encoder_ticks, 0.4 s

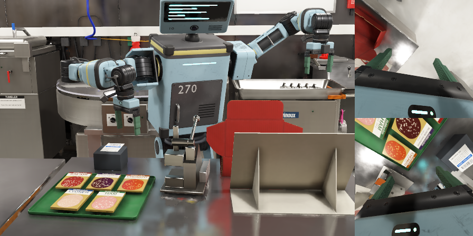R joints 121 80 -106 114 98 -91 -74, 369 -419 1067, -3 5 -100, -95 -31 1, 110. L joints -7 127 25 94 125 -90 18, 411 435 1244, 0 0 -100, 0 100 0, 110. Torso joints 501. Base. Camera 1860 -820 1493, -90 36 -24, 38 93 -1
3420,2958,847,3346,3158,1010,1203,110,1972,3498,2334,3120,3473,1028,2257,110,501,0,0,2048

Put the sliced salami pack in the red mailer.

3360,3034,840,3245,3133,1025,837,110,1972,3498,2334,3120,3472,1028,2257,110,501,0,0,2048
